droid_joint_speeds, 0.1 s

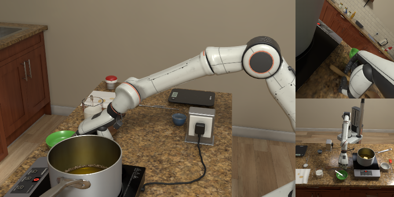R joints -41 34 85 -5 29 -16, 609 498 0, 3 -4 -100, 69 72 -1, 1, tips 25 48 154, 26 80 157, 9 62 94, -14 58 84, -30 58 76. Torso joints 469. Camera -383 919 696, 77 -50 -40, -54 -84 2

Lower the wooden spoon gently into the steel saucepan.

[0.00, 0.00, 0.00, 0.00, 0.00, 0.00, 1.00, 0.000, 0.000, 0.000, 0.000, 0.000, 0.000, 0.000, 0.000, -0.014, 0.001, 0.004, -0.013, -0.004, 0.004, -0.011, 0.000]
